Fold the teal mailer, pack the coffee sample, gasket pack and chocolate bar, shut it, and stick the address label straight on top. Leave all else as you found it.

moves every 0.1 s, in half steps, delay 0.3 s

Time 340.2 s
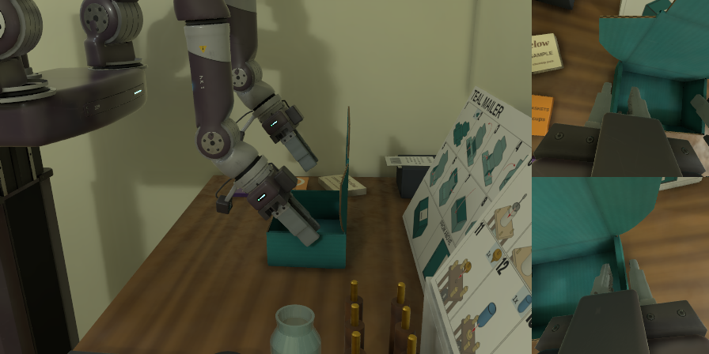C518 R516590441566574490484500401028e467478446 L522579497550585485485491402028e480461511

R483466489 L499494551513492550510
R485468486501496501500 L495490544511514535500
R485472484500492503503 L492488536506540520515
R486474476502490504500 L488484530503560508500
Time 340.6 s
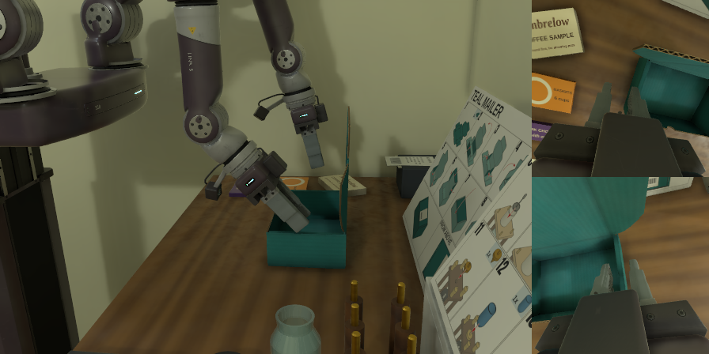C518 R512583440566574490484500401028e464471445 L525580508513599497496497400029e485462517

R489476474503488506500 L488484527503572503515
R490480472503486506500 L487484526503576500500
R493484472503484506500 L487486529501578499514
R495488470502484507500 L493490531501578499500
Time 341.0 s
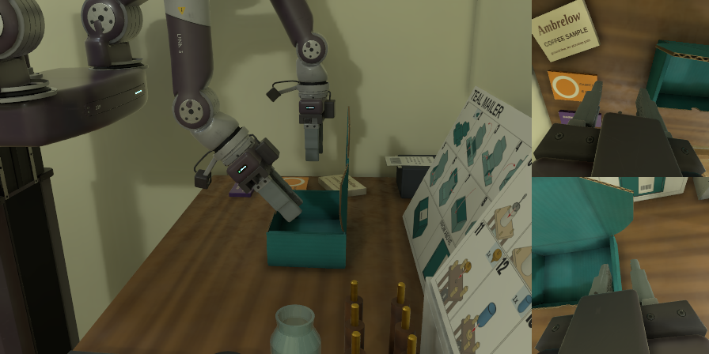C518 R510577436565576495491501400031e461464438 L523577515500600500463500407067e485461521

R495488470502482507504 L500496535501576501512
R493488472503482508500 L517512543501568501500
R493488472503484508500 L539532549501558499500
R495490470503484508500 L554550550501536499500
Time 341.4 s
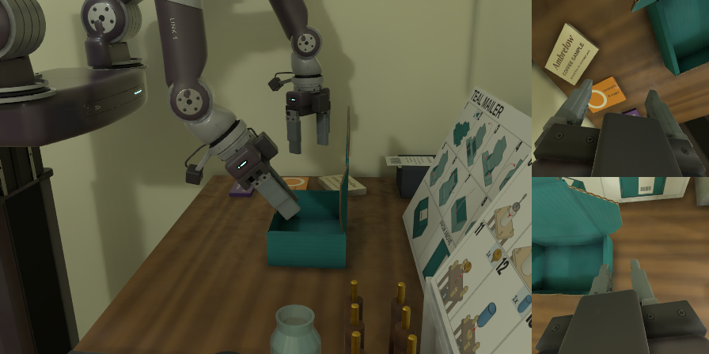C518 R508574430561579504503503400032e459460429 L522575522500600500418500443094e484458526

R495490470503482506503 L564562548
R493490472503482506500 L568566544501502499500
R493488472503484508500 L562566539
R492490471503484508500 L541558527
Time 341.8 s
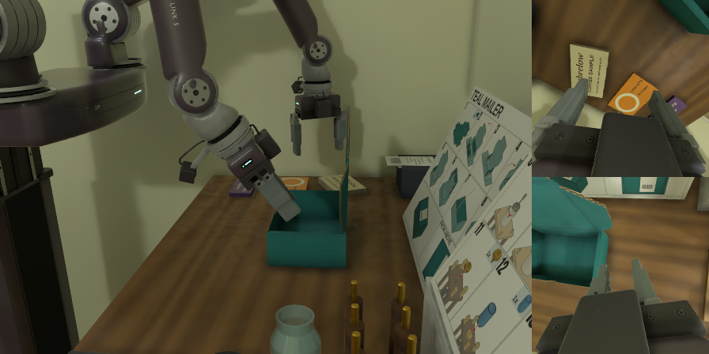C518 R507572424555582513516506401038e457457420 L531583532499600500403499476094e491472533

R492490473503484506500 L517548511
R494492483502490504500 L504526501
R495496493500496503503
R497500500
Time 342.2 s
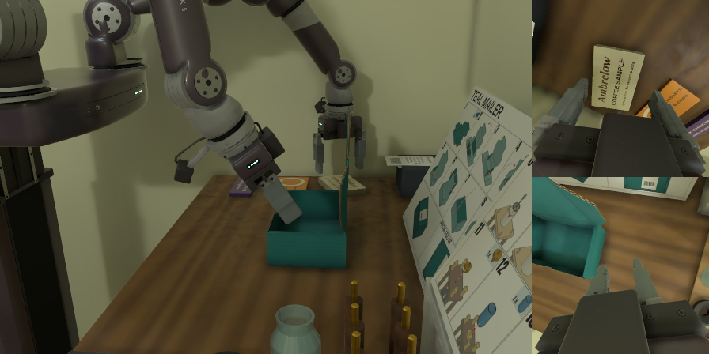C518 R506570417549585522528509404038e457455413 L542597539499600500403499476094e496489536

L497500500
hold
hold
hold
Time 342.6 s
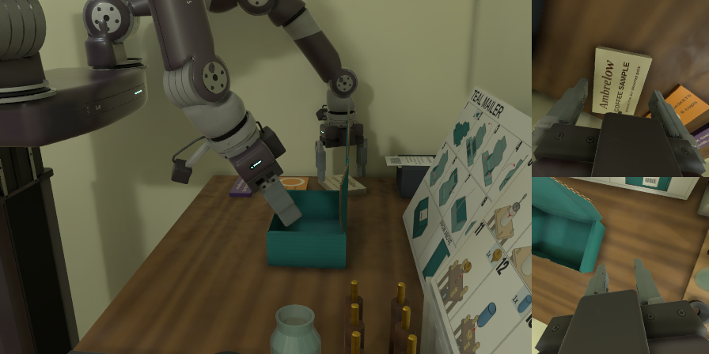C518 R505570416546585524531510405041e457455412 L543599539500600500403500476094e496490536

hold
hold
R496496502 L499498501
hold
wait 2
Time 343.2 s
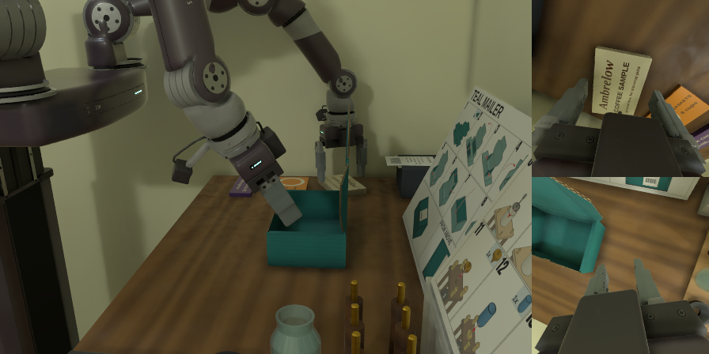C518 R505570416546585524530510405041e457455412 L543599539500600500403500476094e496490536

L500508497
L503518497
L501524499
L500524500
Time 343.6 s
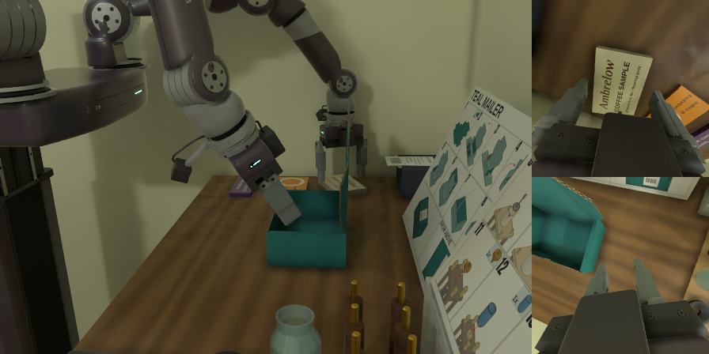C518 R505569416546585524530510405041e457454412 L543600539500600500403500476094e496491536

L497518500
L497512500
hold
hold
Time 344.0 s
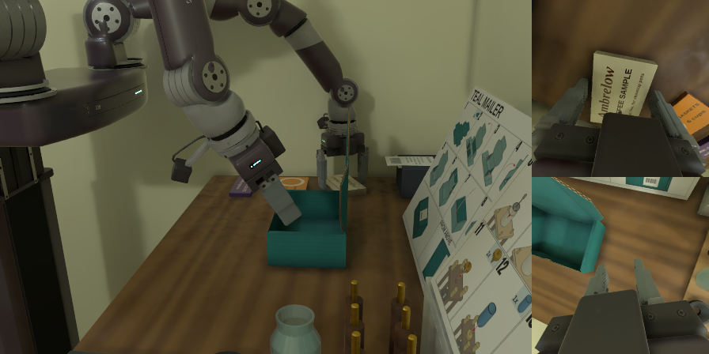C518 R505569416546585524530510405041e457454412 L543605538500600500403500476094e496495536

L497498500500500500474
hold
hold
hold
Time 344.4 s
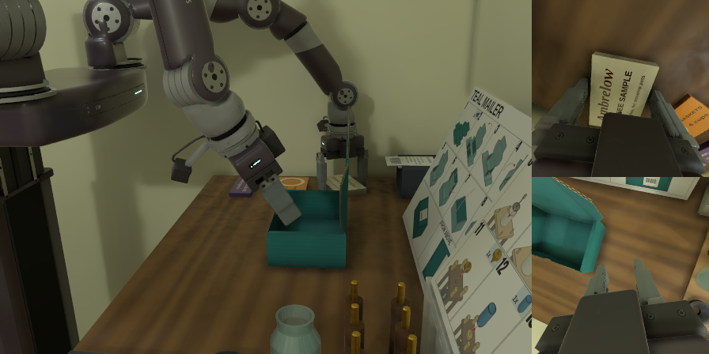C518 R505569416546585524530510405041e457454412 L543606538500600500403500476080e496497536

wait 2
L488460495
L477424487500502500500
L457416476500508500500
L436430466499512501500
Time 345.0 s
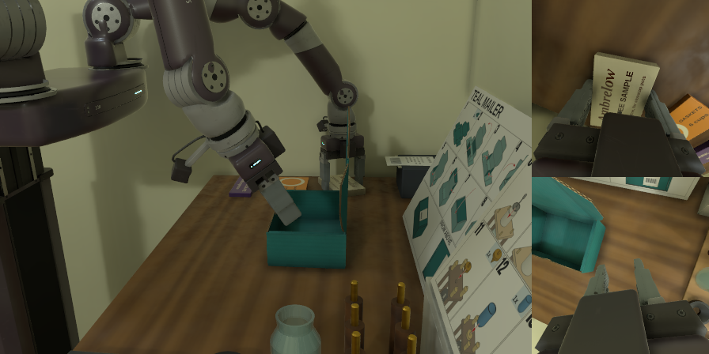C518 R505570416546585524530510405041e457455412 L543606538500600500403500476077e496493535

L428440458500512503500
L429446453500512503500
L434454442500514503500
L441462429499514501500
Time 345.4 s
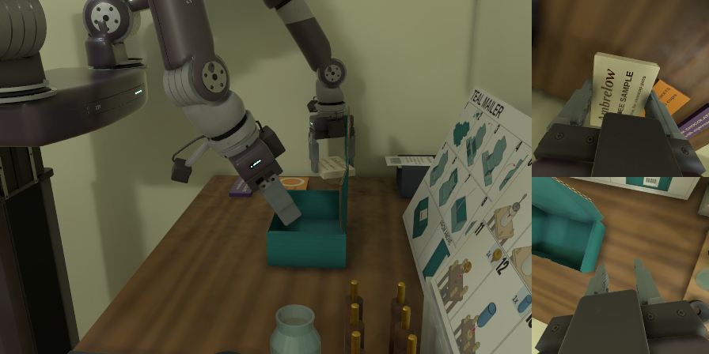C518 R505569416546585524530510405041e457454412 L533589533501600500402501482077e491472531

L456476415499514501500
L469486406499514501500
L479494402499514501500
L483498400499514501500
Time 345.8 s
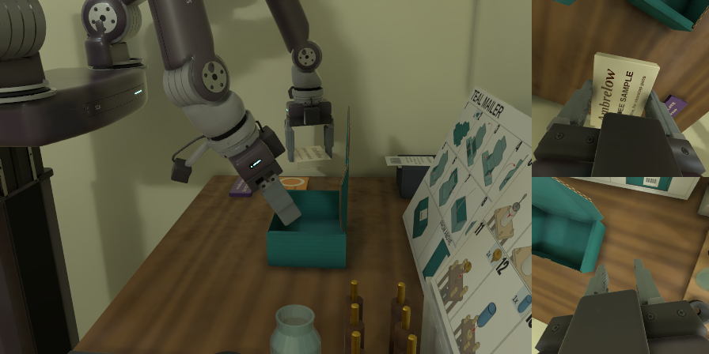C518 R505569416546585524530510405041e457455412 L519581519501600500400501491077e484461521

Re499502501 L485500399497514500500e493506434
L485500399499512499500
L485500399499512499500
L485500399497514500500
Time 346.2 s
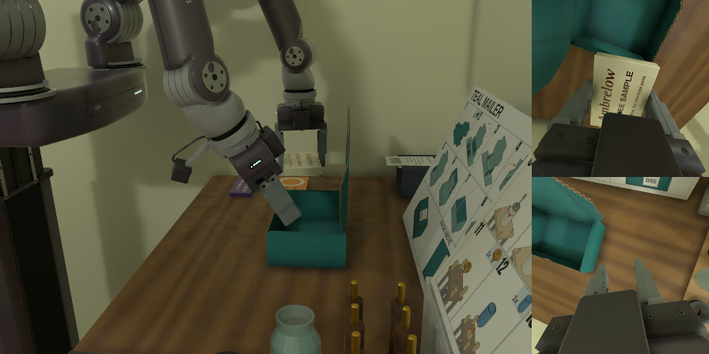C518 R505570416546585524530510405041e457455412 L515580498500600501400500502077e482462507

L486500400497514500500
L488498407499512499500
L491498442
L495498479497502500500
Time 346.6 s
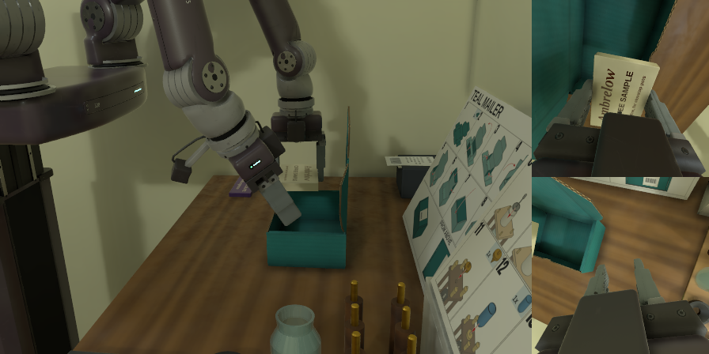C518 R505570416546585524530510405041e457455412 L512580477500600501401500512077e478465494

hold
hold
hold
hold
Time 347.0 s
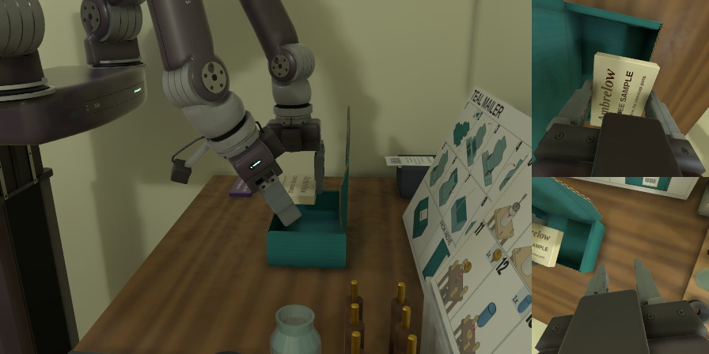C518 R505570416546585524530510405041e457455412 L510581466500600500401500516077e476467490

L518532498
L537564496
L528576499
L510570501
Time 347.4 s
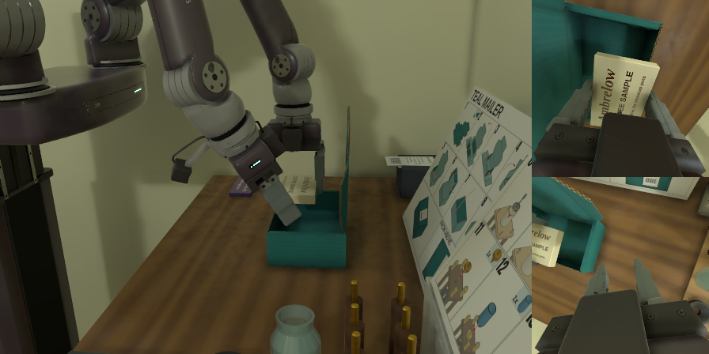C518 R505569416546585524530510405041e457455412 L511581466500600500401500516077e478470490

L499558501
L496548502
L499538501
L499530501500500500510
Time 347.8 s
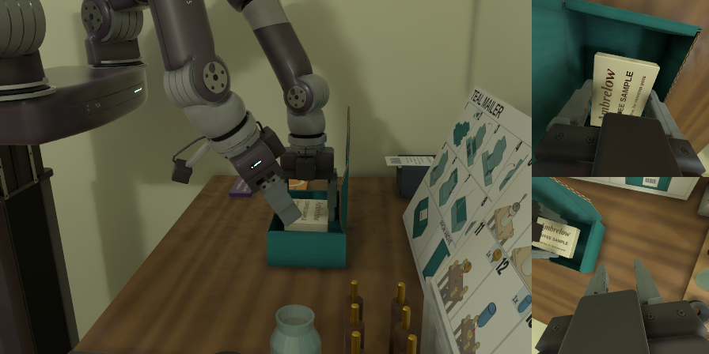C518 R505570416546585524530510405041e457455412 L516597466499600500401499516077e482484488

L499516501500500500509
hold
hold
hold
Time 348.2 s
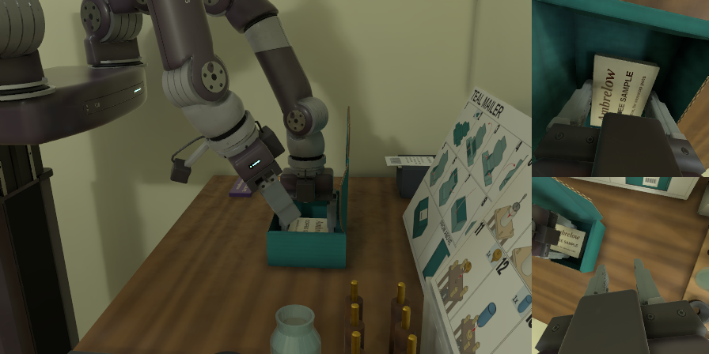C518 R505569416546585524530510405041e457455412 L516605466500600500401500516078e483490488

hold
hold
hold
hold
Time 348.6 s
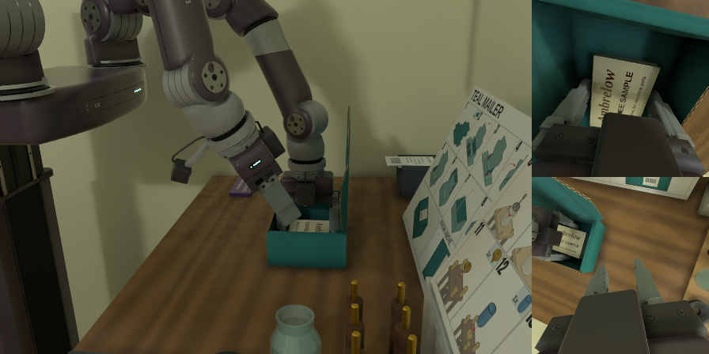C518 R505570416546585524530510405041e457455412 L516606465500600500401500516086e483491488

hold
L499496504
hold
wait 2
L499464501
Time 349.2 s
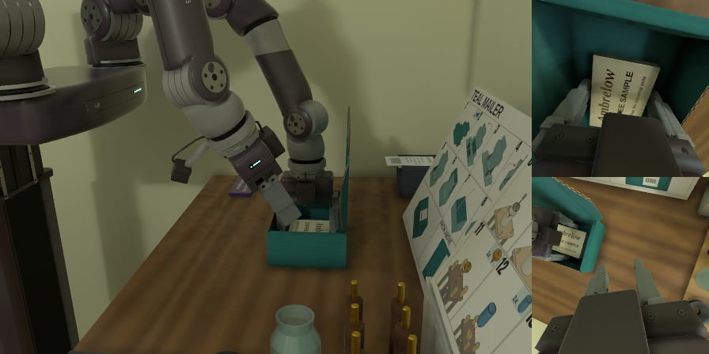C518 R505570416546585524530510405041e457455412 L516605466500600500401500516086e483490488

L499430501
L493416502
L486418509500500500507
L477426531
